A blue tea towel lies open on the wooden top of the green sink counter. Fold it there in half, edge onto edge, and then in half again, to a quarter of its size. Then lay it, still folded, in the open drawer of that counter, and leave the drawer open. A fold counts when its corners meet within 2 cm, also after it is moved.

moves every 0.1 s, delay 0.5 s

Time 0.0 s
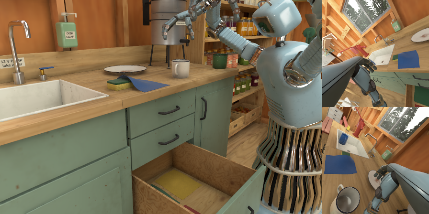C519 R521509547500600500400500498108t516523626i525655627m507655627r489656622l472656603e581500611 L540490439500600500600500503108t516477626i525345627m506345627r489344622l472344603e614499403

hold
Li499500500m500502500
Li497500500m499522502r500512503l500503502
Li494500500m498556492r499548501l502530515
Li493500500m500571471r500578477l507571508
Li495500500m502557455r502572450l509585471
Lr502539454l504555448
Lr501511476l501519460
R500500500 Lt500501500m500502495r501501496l500501481
Lr501501497l501501493
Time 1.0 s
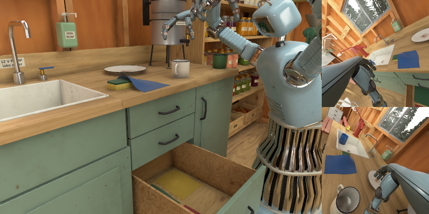C519 R521509547500600500400500498108t516523626i525655627m507655627r489656622l472656603e581500611 L540490439500600500600500503094t516477626i520345627m504389624r488380625l473366615e614499403

Lt500500499l501500496
Lt500499500l501500498
L498503504500502500500t500491502i500510500l501500499
L491511513500505500500t500478501i500512500
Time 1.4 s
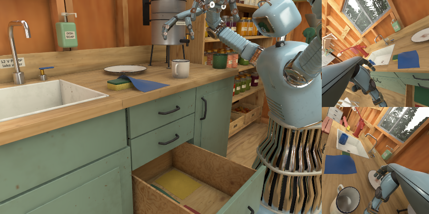C519 R521509547500600500400500498108t516523626i525655627m507655627r489656622l472656603e581500611 L540490440500600500600500503073t516477627i516345627m507431583r490437575l479439569e614499403

L483520521500508500500t500481500i500512500
L477526527500511500500t500489499i500512500
L475529529500513500500i500512500
L475529530500513500500i499512500
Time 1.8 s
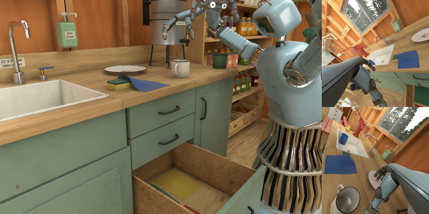C519 R521509547500600500400500498108t516523626i525655627m507655627r489656622l472656603e581500611 L540491440500600500600500503072t516477627i516345627m507431581r491437572l479439563e614499403

L475529531501513501500t501497499i500512500
L475530532501513501500t500490500i500505500
L475530531501513501500t500488500i500505500
L474530531500513500500t500489500i500503500e482502507
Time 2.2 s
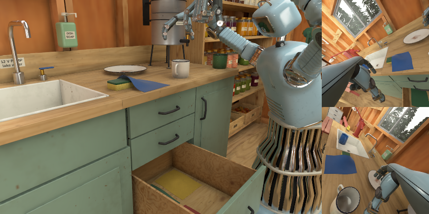C519 R521509547500600500400500498108t516523626i525655627m507655627r489656622l472656603e581500610 L532500449501600500599499489045t516459630i517363627m507431581r491437572l480439563e611500403

L474530530500513500500t500501500i500505500m500500499r499500498l500500499
L475529531501513501500t499498500i500501500m500501500r499499499l501500500
L475530531501513501500i500501500m500501500
L474530530500513501500i500502500m501501497r500500497l501500498
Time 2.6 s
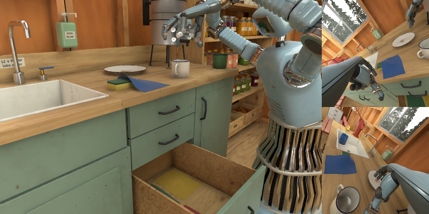C519 R521509547500600500400500498108t516523626i525655627m507655627r489656622l472656603e581500611 L521513463500600500595499470033t516452628i516375627m507431582r491437572l480439563e605502404

L474529530500512501500t500501500i500500501m501500500r500499500l501500500
L473529530501510501500t500498500i500502500m500501498r500500499l501500499
L473529529501507501500t499497500i500498500m500500501r500500501l501500502
L473527527500504501500e475507522
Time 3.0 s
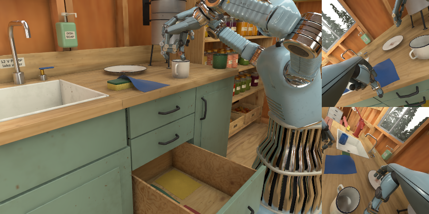C519 R521509547500600500400500498108t516523626i525655627m507655627r489656622l472656603e581500611 L510526476501600500588499452026t516447628i516379627m507431582r490437571l479439562e596504408

R501499500 L476523524i500498500e478506520
L481517519m500501500
L487512512
L493505505
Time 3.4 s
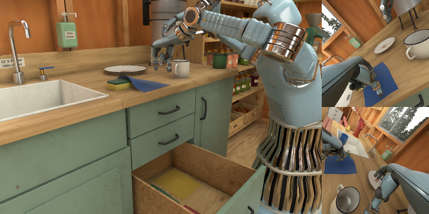C519 R521509547500600500400500498108t516523626i525655627m507655627r489656622l472656603e581500611 L498539489501600500578499438024t517446628i516381628m507431581r491437571l480439562e583509415

hold
hold
L501500500
hold
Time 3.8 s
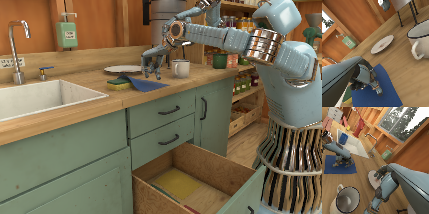C519 R521509547500600500400500498108t516523626i525655627m507655627r489656622l472656603e581500611 L489548498500600500577499436023t516444628i516379628m507430582r491437572l480439563e573512424

Le496513499
Le493523499
L500500500e492528500
Le492527502
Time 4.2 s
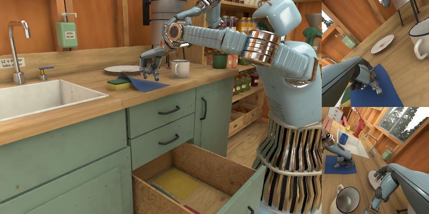C519 R521509547500600500400500497108t516523626i525655627m507655627r489656622l472656603e581500610 L488549499500600500577500436023t516444628i516379628m507430582r491437572l480439563e572513426

Le492527504
Le492527506
Le491527509
L500500500e491527511
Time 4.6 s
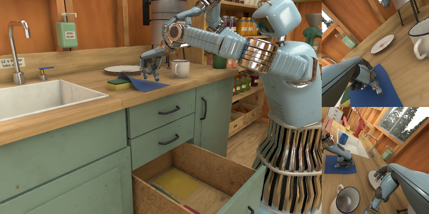C519 R521509547500600500400500497108t516523626i525655627m507655627r489656622l472656603e581500610 L488549499500600500577500436023t516444628i516379628m507430582r491437572l480439563e571518425

Le491528514
Le492527516
Le492525518
Le492524520
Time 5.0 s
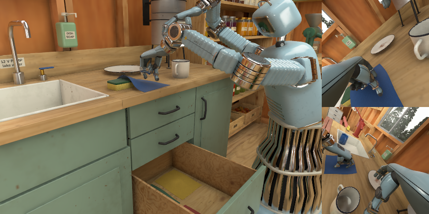C519 R521509547500600500400500498108t516523626i525655627m507655627r489656622l472656603e581500611 L488549499500600500577500436023t516444628i516379628m507430582r491437572l480439563e567530427

Le494517516
hold
hold
hold
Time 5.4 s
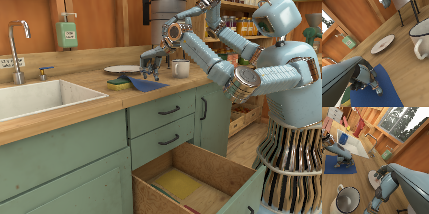C519 R521509547500600500400500498108t516523626i525655627m507655627r489656622l472656603e581500611 L488549499500600500577500436023t516444628i516379628m507430582r491437572l480439563e564542432

hold
hold
L501501500
L501503500
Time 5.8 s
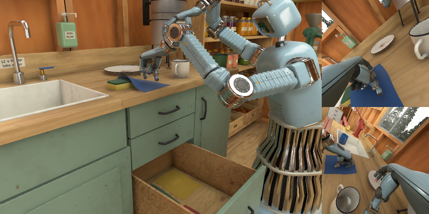C519 R521509547500600500400500498108t516523626i525655627m507655627r489656622l472656603e581500610 L488549499500600500577500436023t516444628i516379628m507430582r491437572l480439563e561549438

L500505500
L500506500
L501506500
L501505500
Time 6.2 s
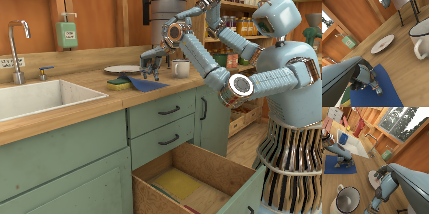C519 R521509547500600500400500498108t516523626i525655627m507655627r489656622l472656603e581500610 L488549499500600500577500436023t516444628i516379628m507430582r491437572l480439563e561549438

L500505500
L500505500
L500505500
L500500500t500499500i500503500m500501499l500500499
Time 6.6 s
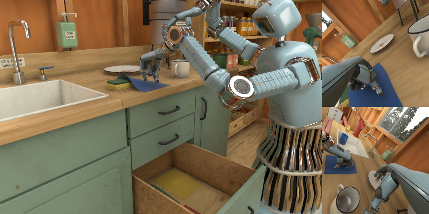C519 R521509547500600500400500498108t516523626i525655627m507655627r489656622l472656603e581500610 L488551499500600500577500436023t516444628i516379628m507430582r491437572l480439563e562550438

Lt500496500i501506500m500501496r500500497l500500497
L500500500t500493500i501510500r500501496l501500496
Lt500493499i501508499m501501496r500500496l501500496
Lt499493499i500507499m501501496r500500496l501500497
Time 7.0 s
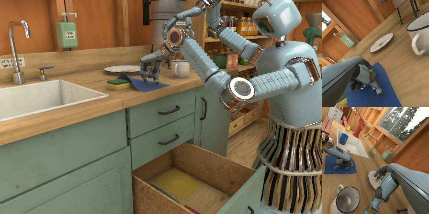C519 R521509547500600500400500498108t516523626i525655627m507655627r489656622l472656603e581500610 L488553499500600500577500436023t516444628i516379627m507430582r491437572l480439563e562552437

Lt499492499i500506499m501501496r500500496l501500497
Lt499501500i499493501m500501502r499499503l501500503
Lt498508500i499487501m500501502r499500503l500500503
Lt498511500
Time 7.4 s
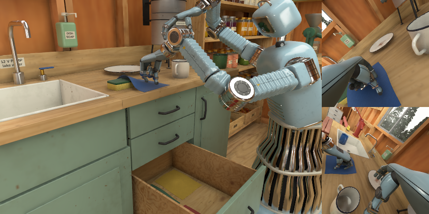C519 R521509547500600500400500498108t516523626i525655627m507655627r489656622l472656603e581500610 L488553499500600500577500436016t517440628i517387627m506430580r491438569l479439559e562552437

Lt498508500i500493500m500501502r500499503l500500502
Lt499502500
Ll501500502
hold
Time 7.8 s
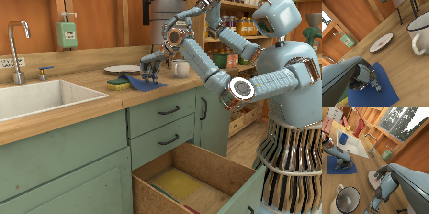C519 R521509547500600500400500498108t516523626i525655627m507655627r489656622l472656603e581500610 L488553499500600500577500436012t517437627i517387627m507430579r491438568l480439559e562552437

Lt499499500
L501501500
L501503500501500500500
L503504501t499499500
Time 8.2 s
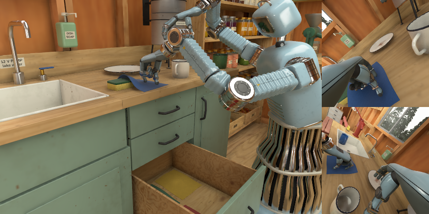C519 R521509547500600500400500498108t516523626i525655627m507655627r489656622l472656603e581500610 L488553499500600500577500436024t516445628i516378627m506431581r491437571l479439562e562552437

L508505505500501500500i499501500
L514505509500502500500t500499500i500501500
L519504512500502499500
L522504512500502499500t500499500
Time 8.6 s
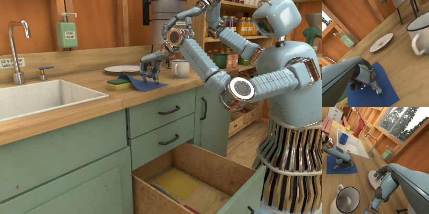C519 R521509547500600500400500498108t516523626i525655627m507655627r489656622l472656603e581500610 L488553499500600500577500436024t516444628i516378627m506431581r491437572l479439562e562552437

L524504510500503499500i500501500
L525504506500503499500
L525504500500503499500
L524504496500503499500
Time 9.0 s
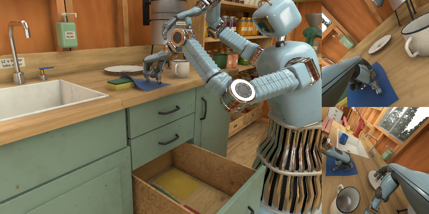C519 R521509547500600500400500497108t516523626i525655627m507655627r489656622l472656603e581500610 L492553501499600500576501435023t516444628i516378627m506431581r491437572l479439562e563553437

L522504495501503499500
L518504496i500501501
L510504497500501499500
hold
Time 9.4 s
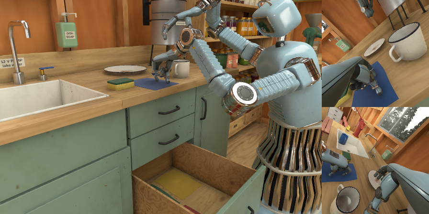C519 R521509547500600500400500498108t516523626i525655627m507655627r489656622l472656603e581500611 L502553505499600500573500432022t516443628i516378627m506431581r491437572l479439562e564555435

L501505500t500501500i501502500
hold
L501501499500500500500t500496499i500505500
L502493497502500502500i500505500
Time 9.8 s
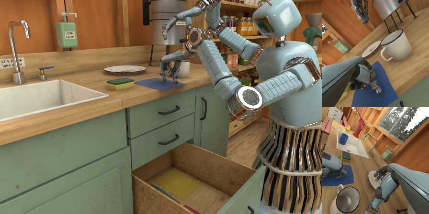C519 R521509547500600500400500497108t516523626i525655627m507655627r489656622l472656603e581500611 L510553503500600501571501430021t516442628i516378628m506431581r491437572l479439562e567558431

L503488489505500505500t500495500i500505500
L505491476507499508500m501501499r500500499
L507498465509499509500m501501500r499500500
L508501461510500509500i500502500m500501499r500500499
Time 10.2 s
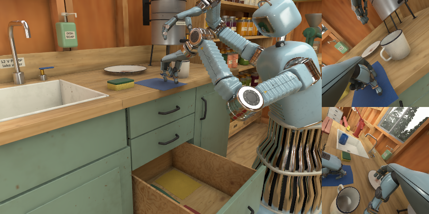C519 R521509547500600500400500497108t516523626i525655627m507655627r489656622l472656603e581500610 L510553503500600501571501430021t516442628i516379627m506431581r491437572l479439562e567558430

L508503465510500510500m500501496r500500497l501500497
L507505478511500511500t499499500i500502500r500500496
L506508489512500512500t499500499i500499500m500500501r500500501l501500501
L505509494512499513500l500500502
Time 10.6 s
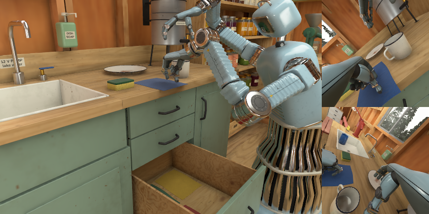C519 R521509547500600500400500497108t516523626i525655627m507655627r489656622l472656603e581500611 L511550497491599509571513431014t517438627i516385627m507431581r491437571l479439562e571560425

L505509496512499513500
L503509498512500512500l501500501
L501510499512500512500t499500500
L499510501512500513500
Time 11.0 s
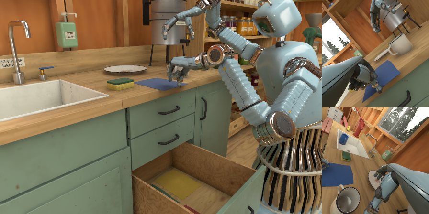C519 R521509547500600500400500497108t516523626i525655627m507655627r489656622l472656603e581500610 L514551485475594525567535435012t517437628i516386628m507431580r491437569l479439560e586573415

L498508502512499512500
L496506504510499509500
L496504504507500507500t499493501i500509500
L498501503t499488499i500512500
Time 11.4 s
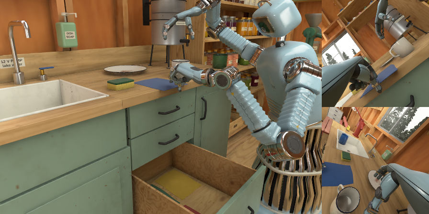C519 R521509547500600500400500498108t516523626i525655627m507655627r489656622l472656603e581500611 L514554484458581541558558444013t517437627i516385627m507430581r491437572l479439562e599590418

L501498500t499495500i500505499m501501499r500500499l500500499
L502497500i500502500m501501500r499500500l500500501
L501497499t499496499i500504500
L501497499t498498500i500503500m500500499r500500499l501500500
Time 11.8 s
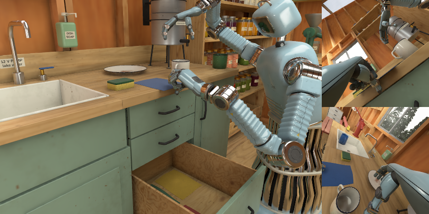C519 R521509547500600500400500498108t516523626i525655627m507655627r489656622l472656603e581500610 L512557486445566552548575455013t517437627i516385627m506430581r491437572l480439562e608603427

L501497499t498501501m500499500r500499500l501500500
L501497500t498500501i500501500m500499500
L501497500t498499500i501507500m500500497r500500498l501500498
L502497499t498498498i500505500m500499500r500500499l501500500
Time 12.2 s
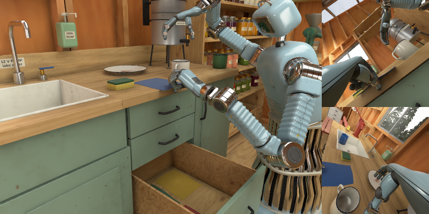C519 R521509547500600500400500497108t516523626i525655627m507655627r489656622l472656603e581500610 L512556486444564553547577456001t518430627i516393627m507431582r490437572l479439562e608604429

L502497499i500505500r500500501e499501502
L501497499t498500499i500505500r500500501
Lt498498500
Lt498496500i501505500
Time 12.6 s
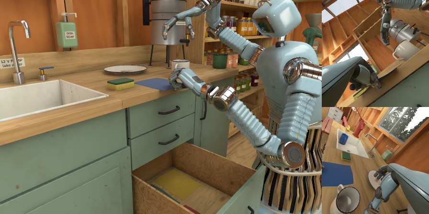C519 R521509547500600500400500497108t516523626i525655627m507655627r489656622l472656603e581500610 L513555485444564553547577456000t518427628i517395627m507432582r491437572l479439562e608603429

L501499500i501505500
Lt498499500i500506500
Lt498502500
Lt498494498i500506499
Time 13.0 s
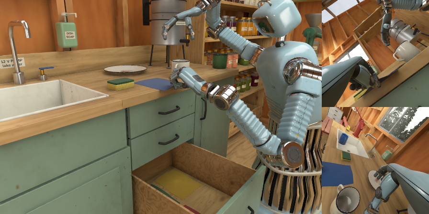C519 R521509547500600500400500498108t516523626i525655627m507655627r489656622l472656603e581500610 L513554485444564553547577456000t518424626i517399628m506433582r491437572l480439562e607603429

Lt499494498i501506499
Lt498503500i500502499
Lt498504501i500504498m500501499r500500498l500500499
Lm501501496r500500496l500500497
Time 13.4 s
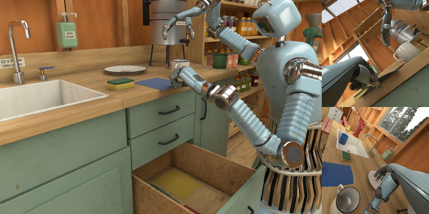C519 R521509547500600500400500498108t516523626i525655627m507655627r489656622l472656603e581500610 L513554485444564553547577456000t518424627i517402628m507430582r491437572l480439562e607603429

Lt499499498i501506499m501501496l500500497
Lm500501496r499500496l501500497
Lm500501496r499500497l501500497
Lm500501496r499500497
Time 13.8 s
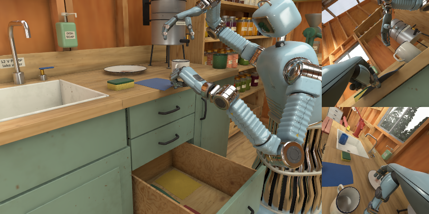C519 R521509547500600500400500498108t516523626i525655627m507655627r489656622l472656603e581500610 L513554485444564553547577456000t518425627i518402628m507431582r491437572l480439562e607603429

Lm500501496r500499498
Lr500499498
L500500501499500499500m500500497
L498496502496500495500
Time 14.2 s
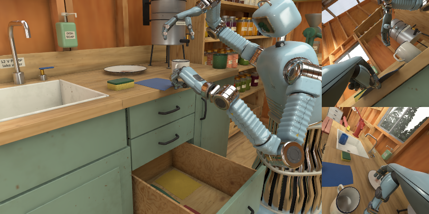C519 R521509547500600500400500498108t516523626i525655627m507655627r489656622l472656603e581500610 L513553485444564553546577456000t518427626i518405627m507432579r491437567l479439558e607603429

L497491504492500492500
L496487505489500489500
L495486505488500488500i500503500
L494486505488500487500
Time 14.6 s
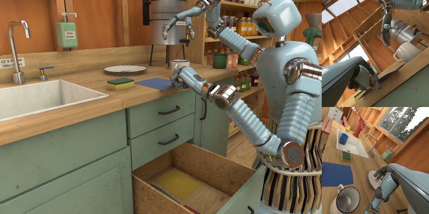C519 R521509547500600500400500497108t516523626i525655627m507655627r489656622l472656603e581500610 L513554485444564553547577456000t517428626i518406627m507432575r491437565l479439557e607603429

L494487506488500487500
L493488507488500487500t499498500
L493489508488500487500i500502500
L493489508488500488500
